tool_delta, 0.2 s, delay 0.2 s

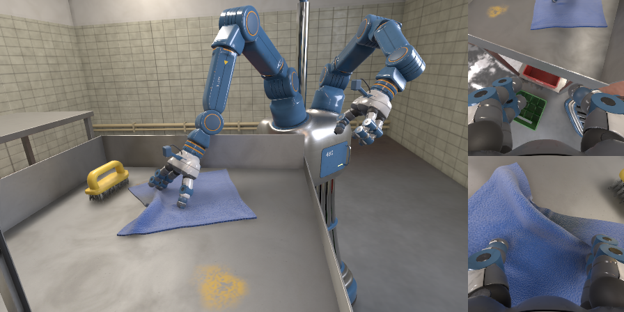R -189 325 676, -51 76 -40, -67 -6 74, 112, tips 0 -64 118, 15 70 117, -16 71 117. L 302 184 705, -64 74 -19, -29 0 96, 60, tips 0 42 116, 15 -41 117, -15 -41 117. Camera 1275, -1 32 95, 100 4 0

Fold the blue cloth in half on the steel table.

R487516497494499505497t500502501m498499501 L500499501500500500501t500500500i500499500m500499500
